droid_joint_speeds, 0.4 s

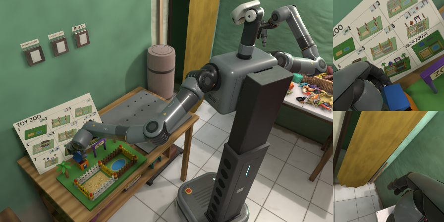R joints -28 68 66 122 -105 98 -156, 360 -450 485, 0 -1 -100, 92 -39 0, 96, tips 17 -13 122, 29 106 123, 6 107 125, -18 107 121. L joints -31 58 26 72 81 -42 -23, 273 771 112, -1 0 -100, -91 -41 1, 47, tips 17 -15 124, 26 -78 125, 6 -79 124, -14 -43 56. Torso joints 753. Base. Camera -659 782 1107, 67 -38 -64, -47 -88 3

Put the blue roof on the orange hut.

[0.00, 0.01, 0.00, 0.00, 0.00, 0.00, 0.01, 0.00, 0.000, 0.000, 0.000, 0.000, 0.000, 0.000, 0.000, 0.000, 0.000, 0.000, 0.000, 0.000, 0.06, -0.01, -0.04, -0.07, 0.01, 0.01, -0.05, 0.66, 0.000, 0.000, 0.000, 0.000, 0.000, 0.000, 0.000, 0.000, 0.000, 0.000, 0.000, 0.000, 0.000, 0.000, 0.000, 0.000]
